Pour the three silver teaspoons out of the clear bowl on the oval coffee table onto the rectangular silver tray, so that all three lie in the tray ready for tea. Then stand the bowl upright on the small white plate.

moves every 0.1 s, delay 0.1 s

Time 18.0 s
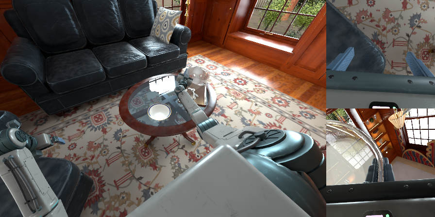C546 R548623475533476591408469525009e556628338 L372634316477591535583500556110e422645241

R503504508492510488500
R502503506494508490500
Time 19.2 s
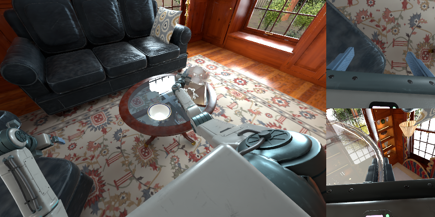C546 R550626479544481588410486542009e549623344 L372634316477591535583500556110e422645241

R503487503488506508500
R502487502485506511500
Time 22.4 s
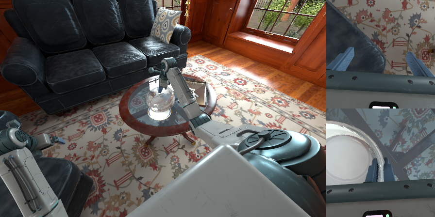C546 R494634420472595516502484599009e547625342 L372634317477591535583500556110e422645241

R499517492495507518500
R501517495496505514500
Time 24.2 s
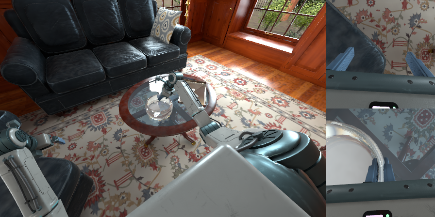C546 R493648418453587515512490599009e560631335 L372634317477591535583500556110e422645241

hold
hold
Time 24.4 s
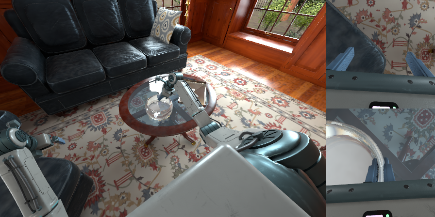C546 R493648418453587515512490599009e560631335 L372634317477591535583500556110e422645241

hold
R500500499500500500536
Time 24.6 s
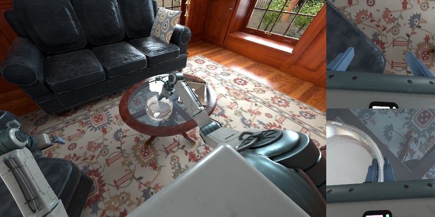C546 R493648418453587515512490599009e560631335 L372634317477591535583500556110e422645241

hold
hold
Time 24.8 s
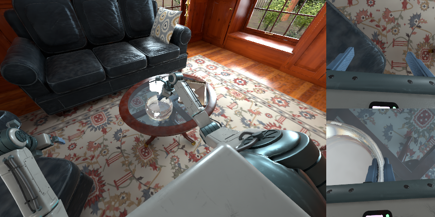C546 R493648418453587516512489599009e560631335 L372634317477591535583500556110e422645241

hold
R500501499
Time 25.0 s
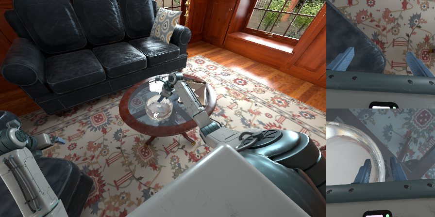C546 R493648418453587515512489599045e560631335 L372634317477591535583500556110e422645241

hold
R500498499
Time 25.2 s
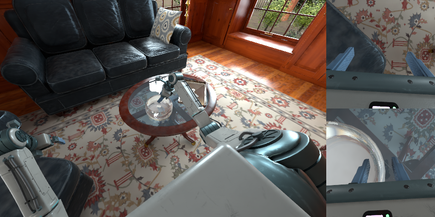C546 R493648418453587515512490599045e560631335 L372634317477591535583500556110e422645241

R502487498
R505472498
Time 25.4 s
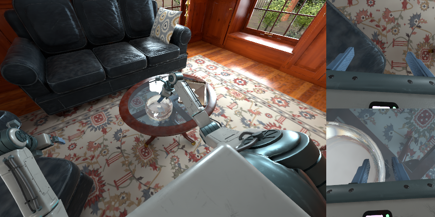C546 R493648418453587515512490599045e560631335 L372634317477591535583500556110e422645241

R508456497
R511446496501500500535
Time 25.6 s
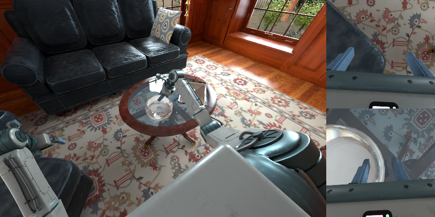C546 R494642417453587515512490599045e561630336 L372634317477591535583500556110e422645241

R513440491503500501500
R515439485505500501500
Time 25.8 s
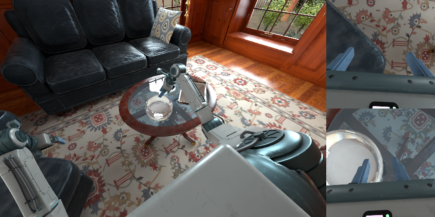C546 R496633417453587515512489599045e563628338 L372634317477591535583500556110e422645241

R517443475507500502500
R519450468508500503500
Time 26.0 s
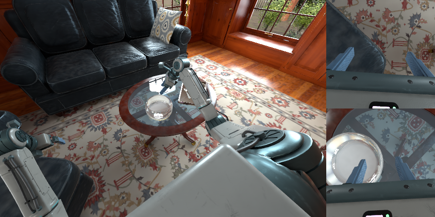C546 R499622414452586519513486598071e567625341 L372634317477591535583500556110e422645241

R517463467507500503500
R514475471505500502500
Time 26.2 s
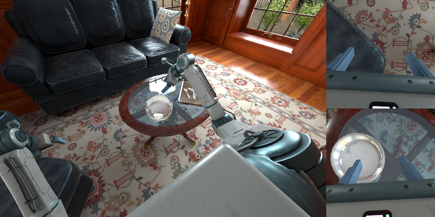C546 R502614409451584523513481597080e574622341 L372634317477591535583500556110e422645241

R508486481
hold
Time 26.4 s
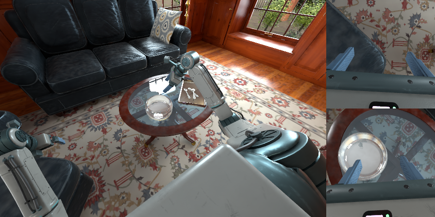C546 R504610404450583526514478597080e581620340 L372634317477591535583500556110e422645241

hold
hold
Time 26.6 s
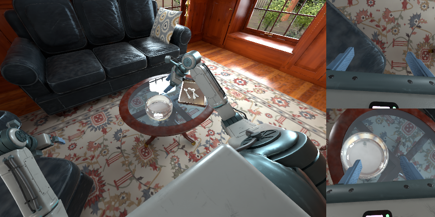C546 R505609403450583526514478597080e584619339 L372634317477591535583500556110e422645241

hold
R500500499
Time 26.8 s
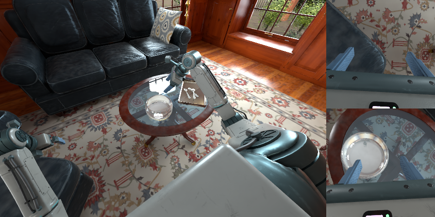C546 R505609403450583526514478597080e584619339 L372634317477591535583500556110e422645241

hold
hold
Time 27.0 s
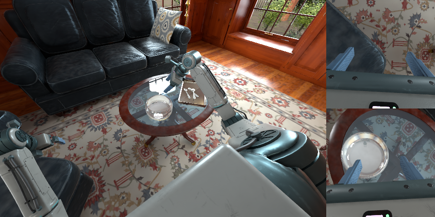C546 R505609403450583526514478597080e584619339 L372634317477591535583500556110e422645241

hold
hold
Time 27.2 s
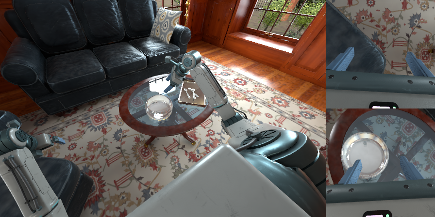C546 R505609403450583526514478597080e584619339 L372634317477591535583500556110e422645241

hold
hold
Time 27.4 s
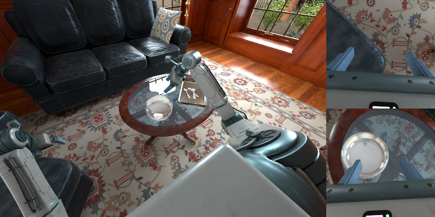C546 R505609403450583526514478597080e584619339 L372634317477591535583500556110e422645241

hold
hold
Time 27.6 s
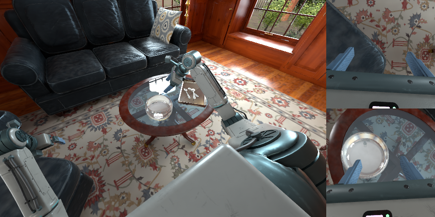C546 R505609403450583526514478597080e584619339 L372634317477591535583500556110e422645241

hold
hold
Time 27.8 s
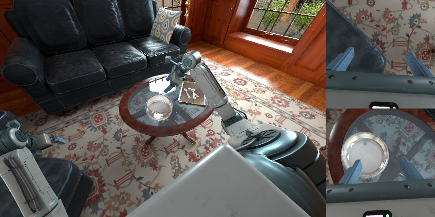C546 R505609403450583526514478597080e584619339 L372634317477591535583500556110e422645241

hold
hold
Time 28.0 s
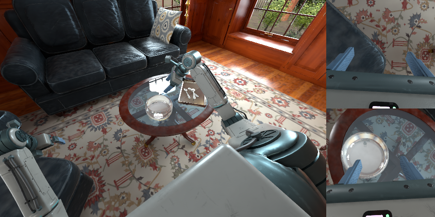C546 R505609403450583526514478597080e584619339 L372634317477591535583500556110e422645241

done
